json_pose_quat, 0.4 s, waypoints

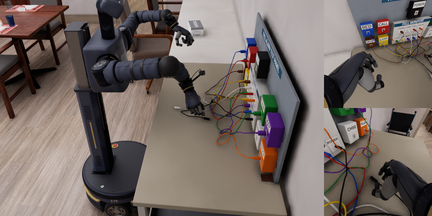R 545 -167 37, 52 0 -85, 0 -100 0, 14, tips 17 27 106, 17 68 108, 6 44 74, -10 40 67, -21 40 59. L 437 251 224, 4 -50 -87, -100 -7 0, 13, tips 17 -27 107, 17 -67 107, 6 -43 74, -10 -40 66, -21 -39 59. Base. Camera 457 -1423 941, -9 82 -57, 100 8 -4
{"right": {"position": [0.545, -0.167, 0.037], "rotation": [0.002, -0.963, 0.000, -0.269], "gripper": 0.014, "thumb": [0.017, 0.027, 0.106], "index": [0.017, 0.068, 0.108], "middle": [0.006, 0.044, 0.074], "ring": [-0.010, 0.040, 0.067], "little": [-0.021, 0.040, 0.059]}, "left": {"position": [0.437, 0.251, 0.224], "rotation": [0.176, 0.708, -0.657, 0.190], "gripper": 0.013, "thumb": [0.017, -0.027, 0.107], "index": [0.017, -0.067, 0.107], "middle": [0.006, -0.043, 0.074], "ring": [-0.010, -0.040, 0.066], "little": [-0.021, -0.039, 0.059]}, "base": [0.000, 0.000, 0.000]}

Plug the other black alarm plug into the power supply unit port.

{"right": {"position": [0.559, -0.177, -0.001], "rotation": [-0.037, -0.957, 0.129, -0.258], "gripper": 0.015, "thumb": [0.018, 0.026, 0.106], "little": [-0.021, 0.040, 0.060]}, "left": {"little": [-0.021, -0.038, 0.059]}, "base": [0.000, 0.000, 0.001]}
